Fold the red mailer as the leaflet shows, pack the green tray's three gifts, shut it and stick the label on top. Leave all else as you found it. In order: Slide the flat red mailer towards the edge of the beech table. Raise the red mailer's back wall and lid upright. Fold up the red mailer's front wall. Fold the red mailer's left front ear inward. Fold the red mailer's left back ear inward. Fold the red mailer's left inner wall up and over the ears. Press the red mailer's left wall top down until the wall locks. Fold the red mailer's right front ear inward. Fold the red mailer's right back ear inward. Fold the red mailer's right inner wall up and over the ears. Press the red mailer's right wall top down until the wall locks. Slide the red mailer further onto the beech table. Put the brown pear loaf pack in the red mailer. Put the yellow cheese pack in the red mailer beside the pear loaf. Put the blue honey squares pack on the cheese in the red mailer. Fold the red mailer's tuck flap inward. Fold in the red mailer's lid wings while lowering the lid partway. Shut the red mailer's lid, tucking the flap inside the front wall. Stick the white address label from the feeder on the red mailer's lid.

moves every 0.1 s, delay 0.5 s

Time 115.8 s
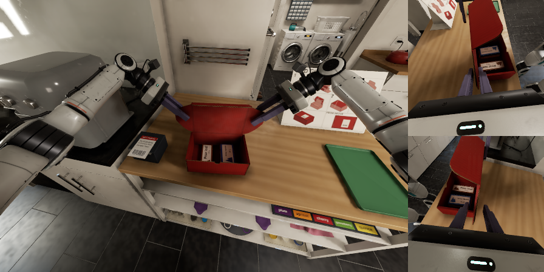C545 R548582355429570504506501600044e609552281 L484582359571571495494499400002e417550292 E500545

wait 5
R500499498502500500460e506498496 L500500498502500500500
R500499496503500500460 L500500497503500500500
R500499496503501499460 L500500497503501500500
R499500497503503500462 L500500498503499500500
R500501498500511500500 L500501499500489501500e480506490
R500501498497521500500 L500501499497479501500
R499501498496525500500 L500501498496475501500
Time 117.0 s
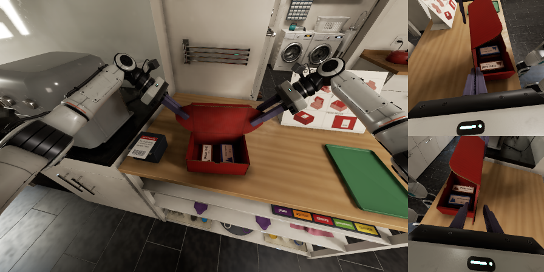C545 R548582355429570505506499600044e611551279 L484582359571570496494501400002e415551291 E500545

R499501498497526500500 L500501498496474501500
R498501497498526500500 L501501497498474501500
R498502495500526500500 L501501495500474501500
R497502494501526500500 L502502494501474501500
R497502494501526500500 L502502494501474500500
